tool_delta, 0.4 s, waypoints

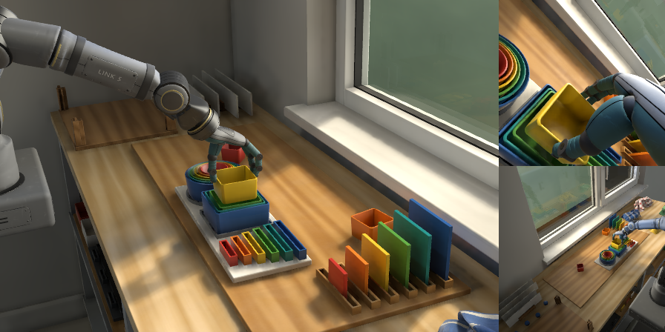R -54 524 1184, 2 100 2, 95 -2 32, 69, tips 14 1 104, 17 82 105, 3 82 105. Base. Camera 651, -2 39 92, 100 4 0

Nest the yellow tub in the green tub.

R498498531500500498486t500514500i501492501m500494500 B500500500
